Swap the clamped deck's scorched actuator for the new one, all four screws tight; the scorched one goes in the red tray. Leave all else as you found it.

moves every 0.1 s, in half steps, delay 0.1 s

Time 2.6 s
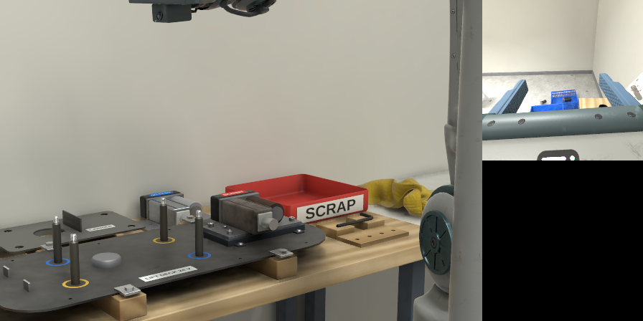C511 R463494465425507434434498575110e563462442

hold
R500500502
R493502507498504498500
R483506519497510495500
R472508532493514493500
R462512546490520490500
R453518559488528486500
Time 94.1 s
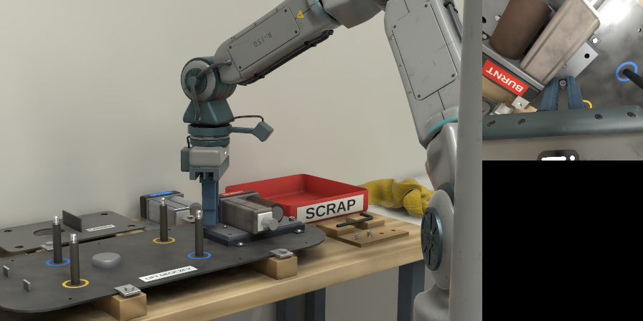C511 R491584558500600500487500401013e557489512

R500500500500498500487
hold
R500500500
hold
R500500500500492500500e507506507
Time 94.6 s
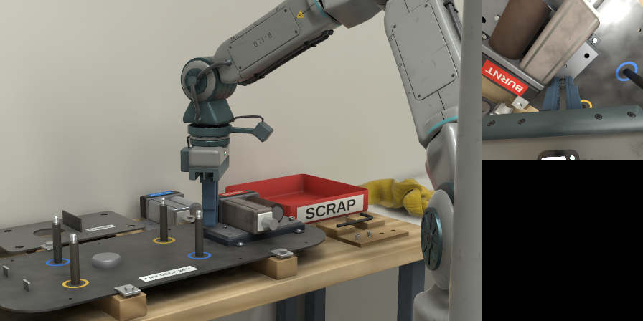C511 R491584558500600500488500401008e557489512

R500500500500450500500
R500500500500406500500
R500500500500384500500
R500500500500378500500
R500500500500376500500e529534529
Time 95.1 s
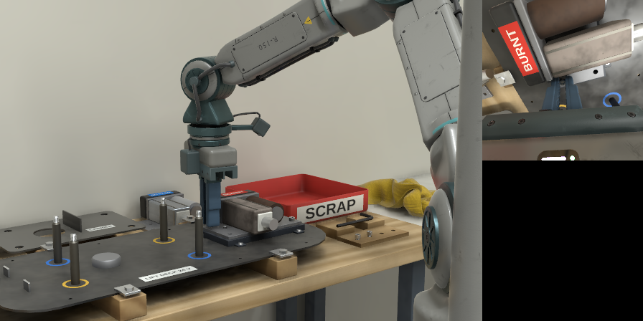C511 R491584558500600500553500415008e561493516

R500500500500376500500
R500500500498378500500
R500502500498378500500
R500502500500378502500
R500502502500378502500e526540529
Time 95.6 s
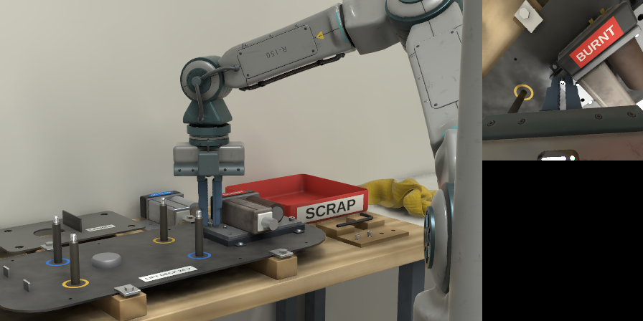C511 R491584558501600500599499511008e567501523

R500502502500376502500
R500502500500376500500
R498502500500378500500
R498502500500378500500e515542521
R498502500498376502500
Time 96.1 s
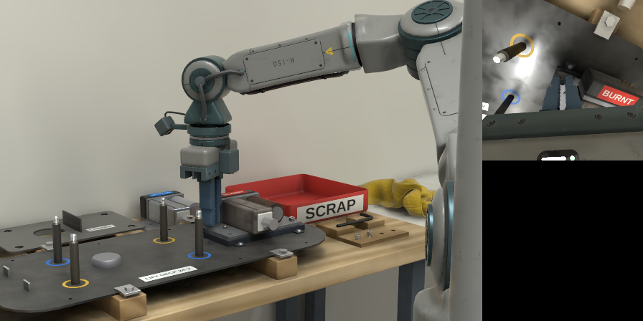C511 R491584558501600501533499594008e572510529

R498502500498376502500
R498502500500378502500
R498502500500378502500e508536515
R498502500500376500500
R498502500500376500500
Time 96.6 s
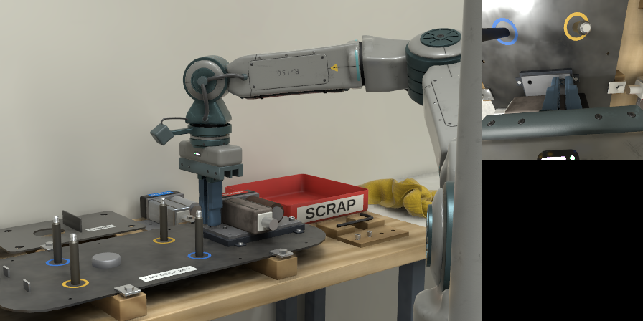C511 R491584558500600500429500571008e575520534

R498502500498378500500e502538514
R498502500498378500500
R498502500498376502500
R498502500500376502500
R500502500500378502500e498530510
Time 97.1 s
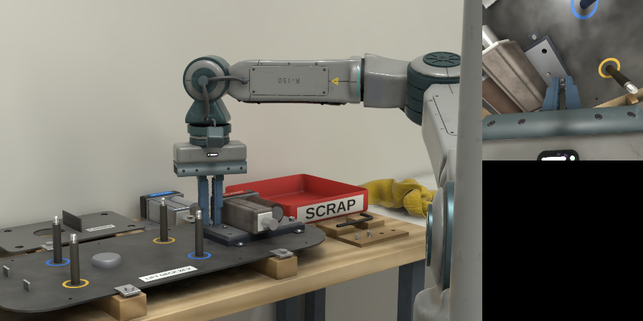C511 R491584558500600500406500467008e576529537

R500502500500394500500
R500502500500476500500
R500502500500566500510e501488496
R500502500500614500505
R500502500500624500500e499478494
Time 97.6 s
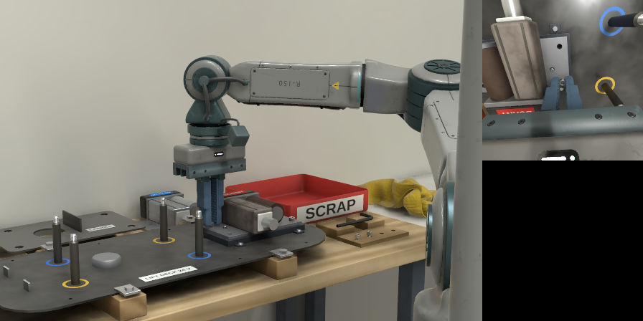C511 R491584558500600500415500448017e576531538

R500500500500624498500
R500500498500622500500
R500498500500622500500
R502498500500624500500e498470489
R498500500500624500500
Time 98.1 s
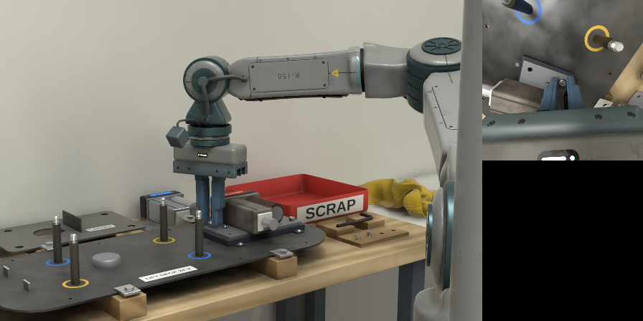C511 R491584558500600500416500555013e576523535

R498500498500622500500
R500498498500622500500e492466485
R502500500500624500500
R502500502500624500500
R500498500500622498500e487464482
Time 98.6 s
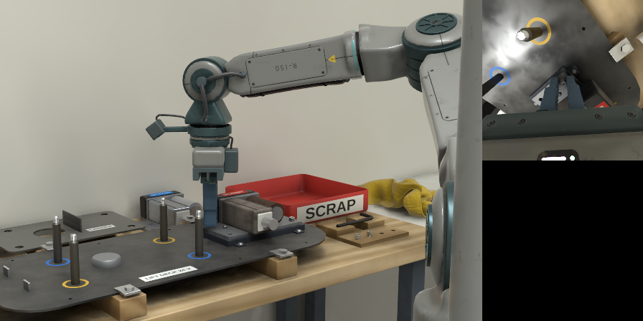C511 R491584558500600500514500599013e574515531

R500498500500622498500
R500500500500624500500
R500498500502624500500e485466479
R500500500500622500500
R500500500500622500500
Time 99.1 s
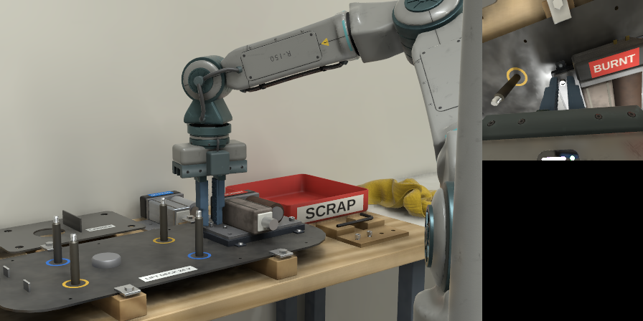C511 R491584558500600500595500531013e570505526

R500498500500622500500
R500498498500624500500
R500500500500624500500e476470476
R500500500500622498500
R500498500500622500500
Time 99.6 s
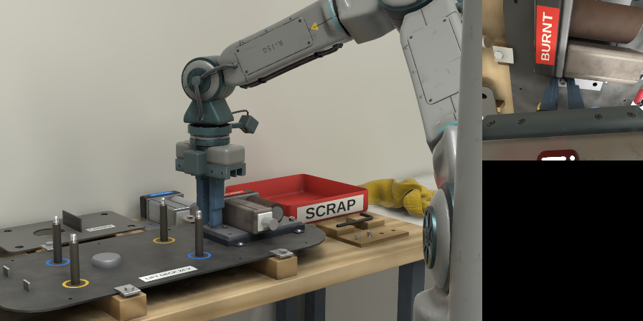C511 R491584558500600500569500427013e564496519

R500498500500622500500
R500498500500606500487
R500500500500522500500
R500500500500432500500e519518519
R500500500500386500500
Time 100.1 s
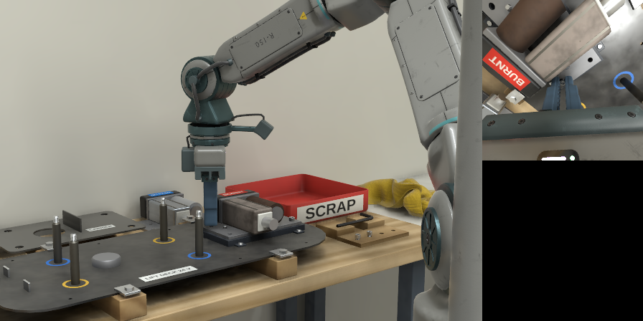C511 R491584558500600500511500401008e558490513

R500500500500378500500
R500500500500376500500
R500500500500376500500e529536531
R500500500498376502500
R500500500498378502500
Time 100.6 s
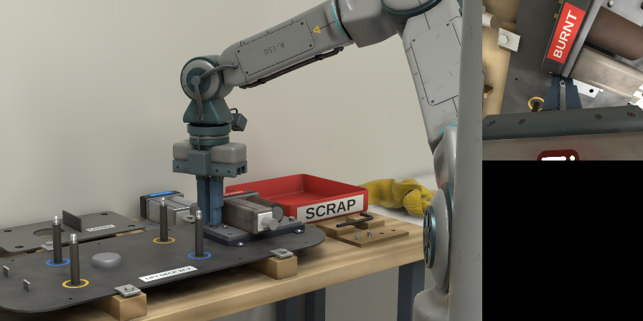C511 R491584558501600500594500467008e566498521

R500502500500378500500
R500502500500378500500
R500502500500376502500e520540526
R500502500500376502500
R500502500500378502500
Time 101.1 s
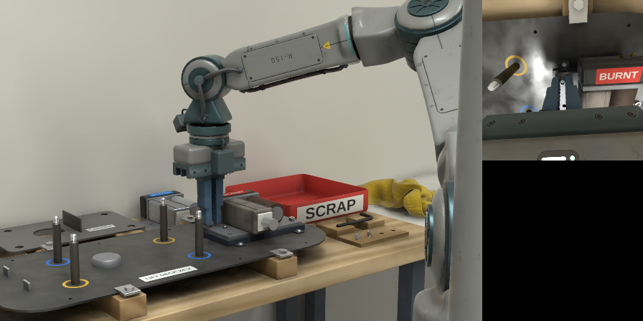C511 R491584558500600500571500571008e571507527

R500502500500378500500e513540520
R500502500500376500500
R500502500498376500500
R500502500498378500500e507540517
R500502500500378502500
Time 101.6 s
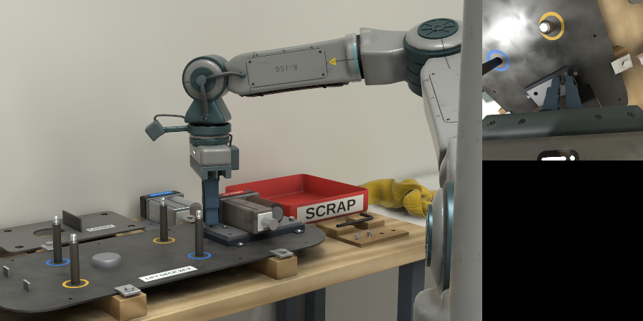C511 R491583558500600500467500594008e575517532

R500502500500378502500
R500502500500376500500e502534514
R500502500500376500500
R500502500500378500500
R498502500500378500500e500532510
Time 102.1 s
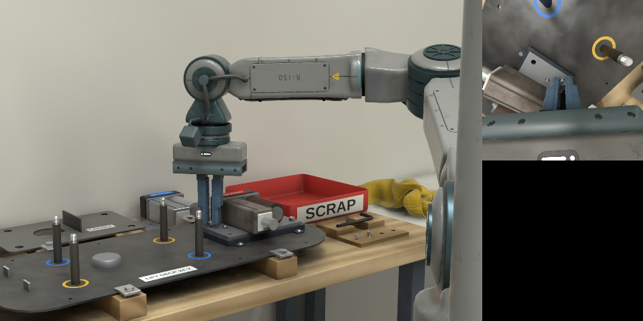C511 R491583558500600500401500511008e576526536

R498502500500376500500
R498502500498376500500
R500502500500386500500e499528508
R500502500500428502500
R500502500500472502500
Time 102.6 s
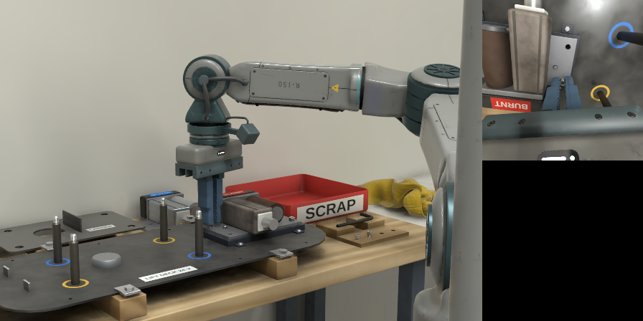C511 R491583558500600500442500419008e576533538

hold
hold
R500502500500550498510
R500502500500600498505
R498502500500622500500e499476494
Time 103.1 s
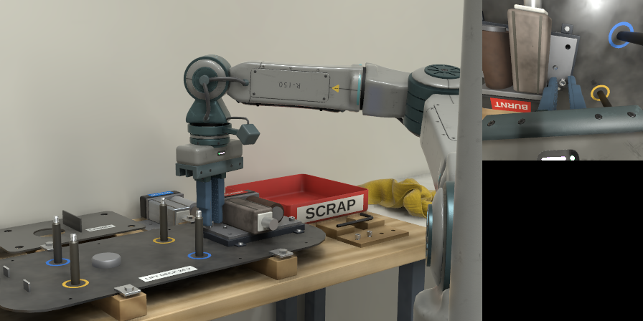C511 R491583558500600500428500431017e576533538

R500500500500624500500
R500498500500622500500
R500498500500622500500e500472490
R502498500500624500500
R500500500500624500500
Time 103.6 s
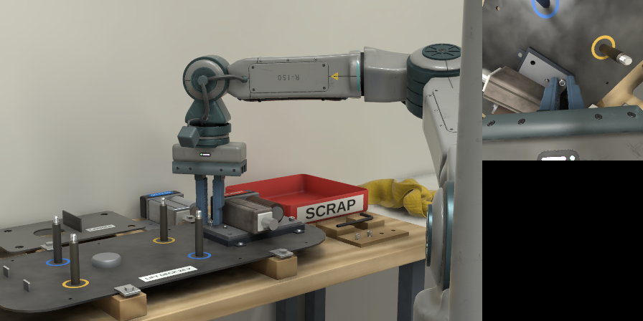C511 R491584558500600500406500535013e576526536

R500500500500622500500e496470489
R500500500500622500500
R500500500500624500500
R500498498500624498500e491466484
R500498500500622498500
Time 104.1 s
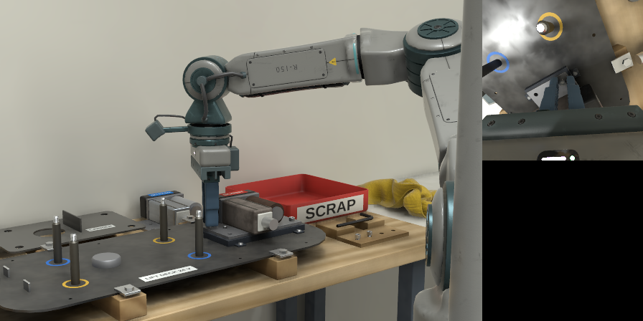C511 R491584558500600500491500600013e575517532

R500500502500622500500
R500498500502624500500e489464482
R500498498502624500500
R500500500500622500500
R500500500500622500500
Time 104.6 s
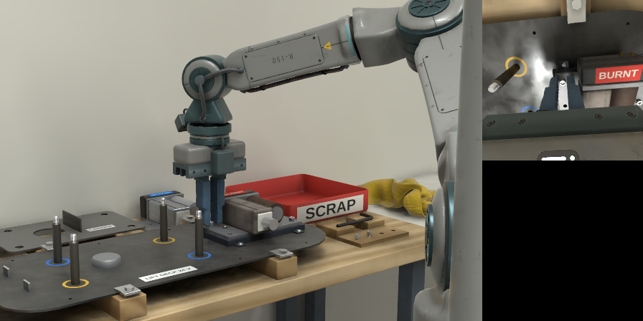C511 R491584558500600500586500551013e571507527

R500498500500622500500e480466476
R500498498500622500500
R500500500500624500500
R500500500500624500500
R500498500500622500500e476472476
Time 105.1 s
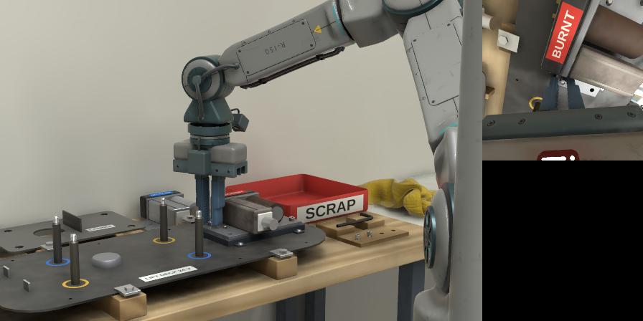C511 R491584558500600500583500444013e566498521

R500498500500622500500
R500500500500622500500
R500500500500614500487
R500498500498572500500
R500498500498528500500
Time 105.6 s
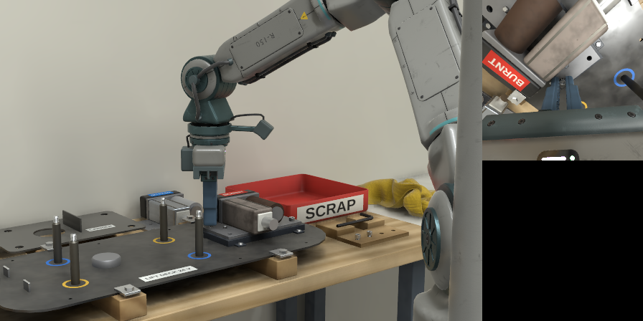C511 R491584558500600500492500400009e559490513

hold
R500498500500492500500
R500500500500450500500
R500500500500404500500e526522525
R500500500500382500500
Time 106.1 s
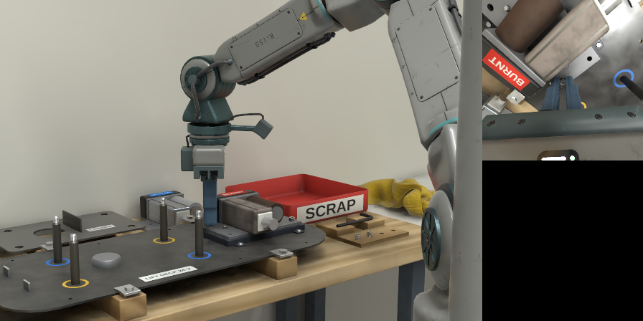C511 R491584558500600500511500401009e558491514

R500500500500378500500
R500500500500378502500
R500500502500376502500e529534529
R500500502500376500500
R500500502500378500500
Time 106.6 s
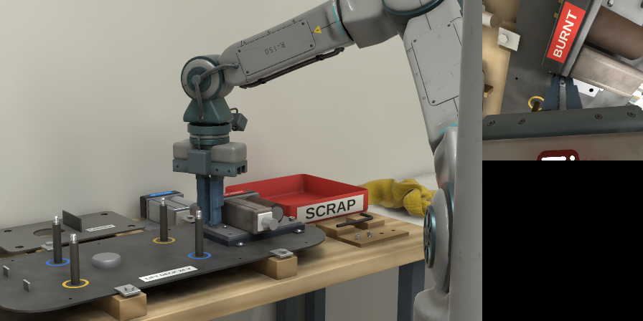C511 R491584558500600500594500467009e566498521

R500500502500378502500e524538526
R498500500500378502500
R498500500500378502500
R498500500500376500500e516540523
R500500502500376500500
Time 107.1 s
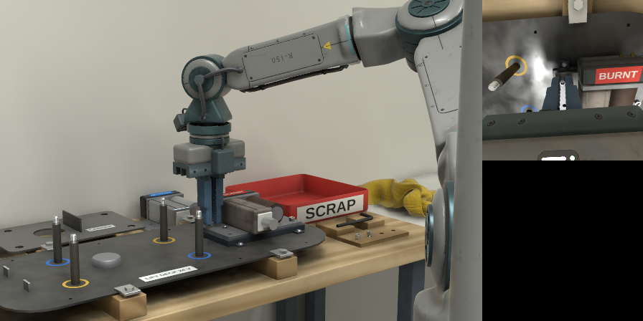C511 R491583558500600500571500570008e571507527

R500500502500378502500
R500502502500378502500
R498502502500376502500e509540518
R498502502500376500500
R498502502500378500500
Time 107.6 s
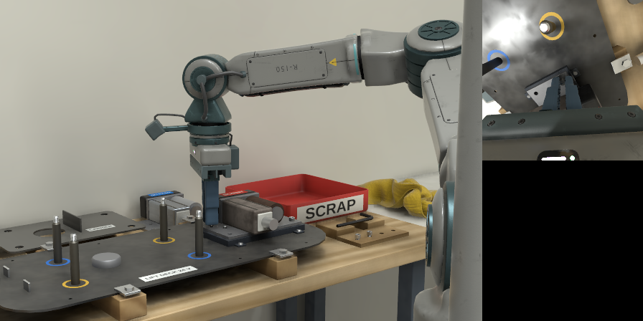C511 R491583558500600500467500594008e575517532

R498502502500378502500e506536515
R498502502500378502500
R498502502500376502500e502538514
R498502502500376500500
R498502502500376500500
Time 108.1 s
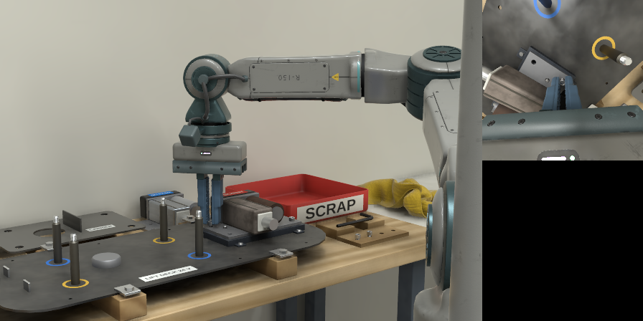C511 R491583558500600500401500511008e576526536

R497502504500378502500e501528508
R497502504500378502500
R497502504500394502500
R497502504502476500500e500508502
R498502502502566500510
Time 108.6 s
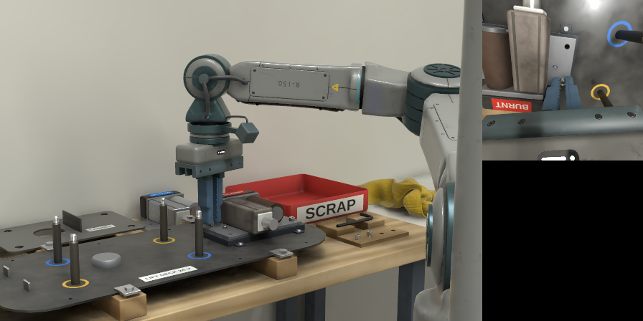C511 R491583558500600499437499422008e576533538

R498502502502614500505
R500500500500624498500e501474492
R502500500500626500500
R500500500500624500500
R500500498500622500500e498470489
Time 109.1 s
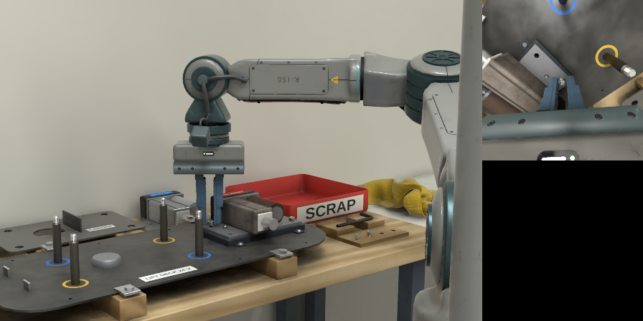C511 R491583558500600500401500513013e576528537

R500500498500622500500
R500500500500624498500
R500498500500624498500e494468487
R498498500500622500500
R500500500500622500500
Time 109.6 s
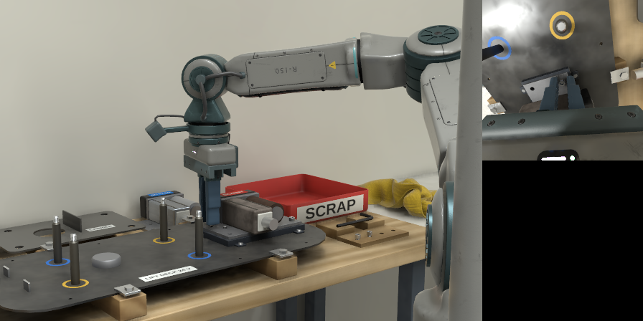C511 R491583558500600500469500595013e575519533

R500498498502624500500e493464483
R500500498502624500500
R502500500500622500500
R500498500500622500500
R500498500500622500500e485466481
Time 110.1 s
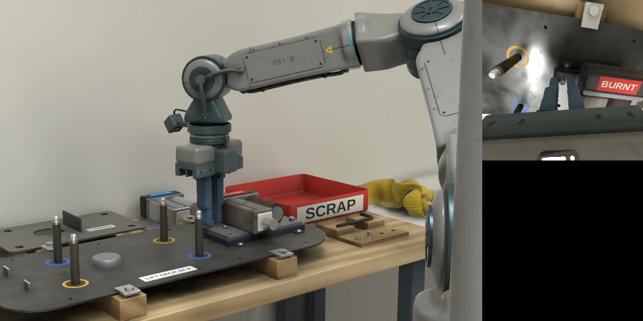C511 R491583558500600500572500569013e572510529

R500500500500624500500
R500500500500624500500
R500498500500622500500
R500498500500622500500e480468476
R502500500500622500500
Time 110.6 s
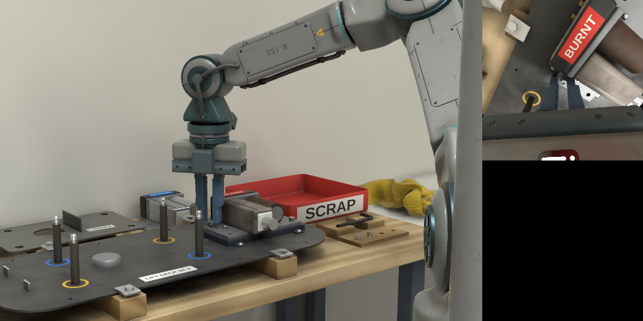C511 R491583558500600500594500465013e567500522

R500500498500622498500
R500498498500624500500
R500498500500624500500
R500500500500614500500e477480478
R498500500500572500500
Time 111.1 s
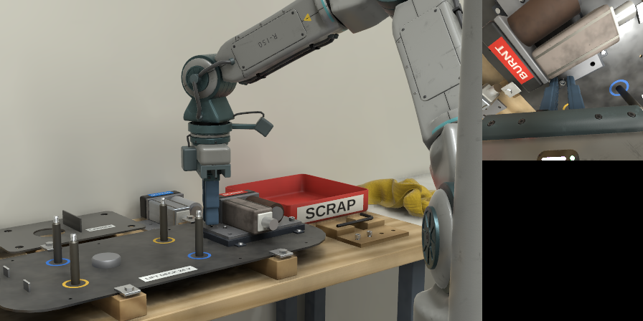C511 R491583558500600500509500400013e560491515

R500500500
R502498500500504500500
hold
R500500500500500500487
hold
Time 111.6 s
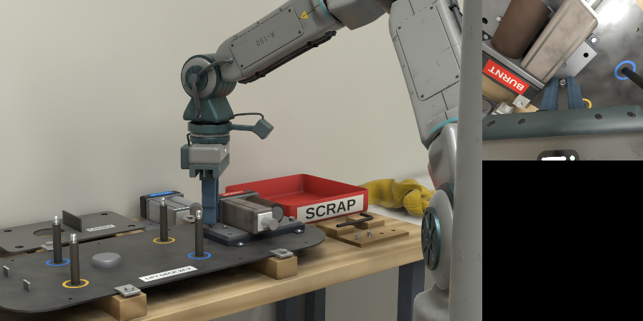C511 R491583558500600500487500401011e559490513

hold
hold
R500500500500492500500
R500500500500450500500
R500502500500404500500
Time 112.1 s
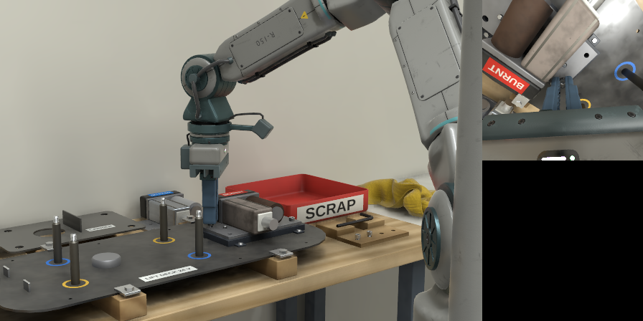C511 R491583558500600500493500400008e559490514

R500502500500382500500
R500502500500378500500e529532529
R500502500500378500500
R500502500500378500500
R500502500500376500500
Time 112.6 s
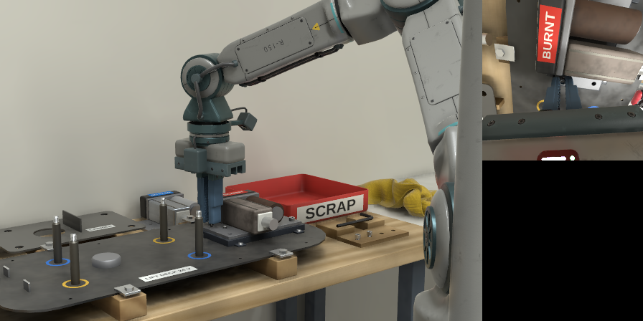C511 R491583558500600500584500446008e565497520

R500504500498376500500e525540531
R500504500498378500500
R500504500498378502500
R500504500500376502500
R500504500500376502500e518542523
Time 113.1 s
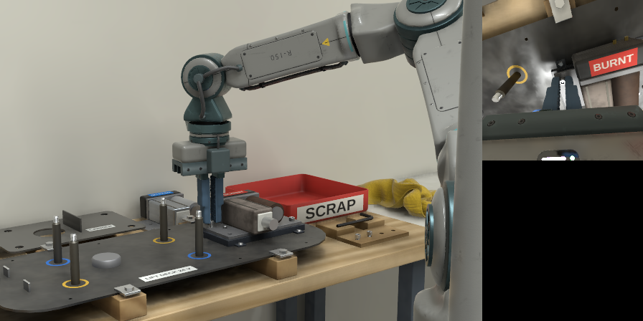C511 R491583558500600500585500553008e571506526

R500504500500378500500
R498506500500378500500
R498506500498376500500e510544522
R498506500498376500500
R498506500498378502500
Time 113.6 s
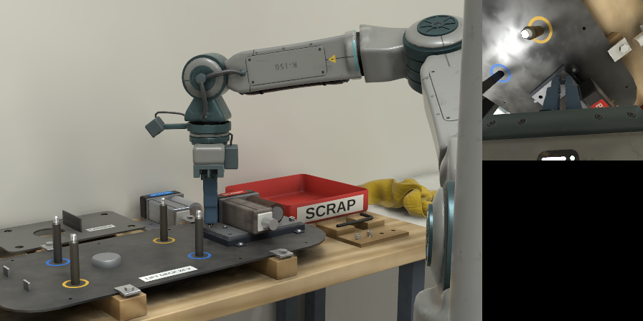C511 R491583558501600500489500599008e574516532

R498506500500378502500e509540516
R498506500500376502500
R498506500498376500500
R498506500498376500500e502536513
R498508500500376500500
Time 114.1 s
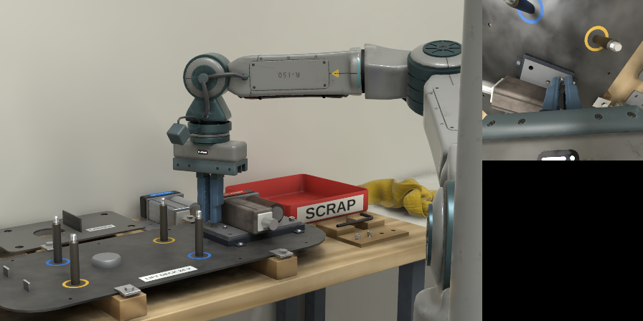C511 R491583558500600500406500533008e576524535

R498508500500378502500
R498508500498378500500e500534510
R500508500498376500500e498536510
R500508500500392500500e499528508
R500508500500476500500e502508502
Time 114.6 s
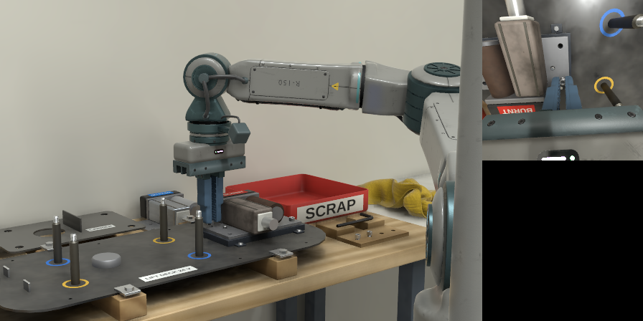C511 R491583558500600500429500430008e576532538

R500508500500568500510e498488498
R500508500500614500505e501480494
R500506500500624500500e497476493
R502500498500626500500
R500498498500624500500
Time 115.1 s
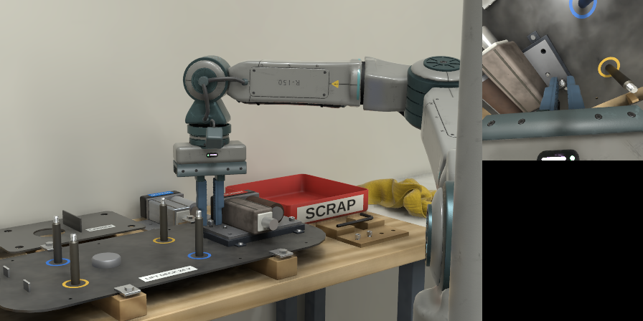C511 R491584558500600500400500490013e576530537

R498500500500622500500e495472491
R500500500500624500500
R500500498500624500500
R500500498500622500500e496470487
R500500500500622500500
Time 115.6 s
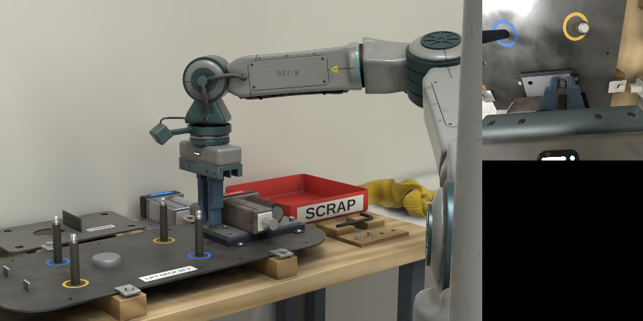C511 R491584558500600500449500586013e576521534

R500500500500624500500
R500498500500624500500e492464485
R500498500500622500500
R502500500500622500500
R500500500500624500500e487464480
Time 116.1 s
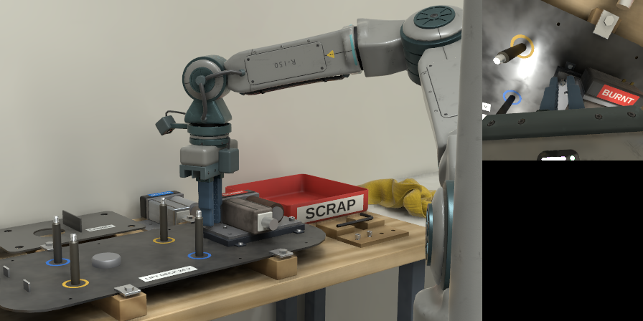C511 R491584558500600500555500584013e573512530

R500500500500624500500
R500500500500622498500
R500498498500622498500e482466477
R500498500500622500500
R502500500500622500500
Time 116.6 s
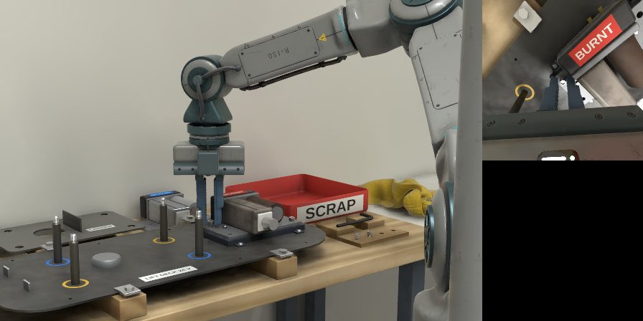C511 R491584557500600500599500486013e569503524

R500498500500624500500
R498498500500624500500e476468476
R500500500500622500500
R500500500500622498500
R500500498500606498487
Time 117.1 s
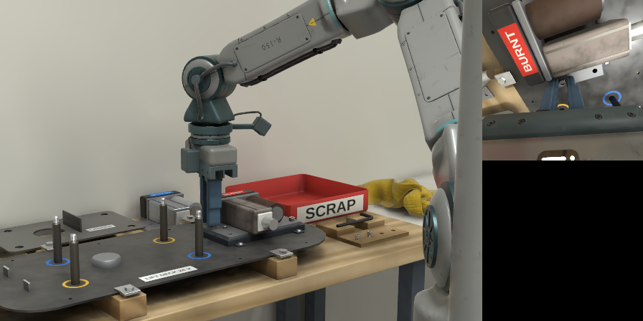C511 R491584558500600500531500405013e563494517

R500498500500522500500
R502500500500432500500e521518518
R502500498500386500500
R502500498498376500500
R502500498498376500500
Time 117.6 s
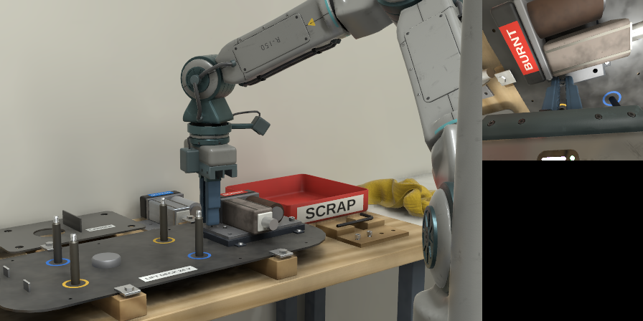C511 R491584558500600500552500415008e563494517

R502500500500376500500e529538529
R500500500500376500500
R500500500500376500500
R500500500500376502500
R500500500500378502500e522540526
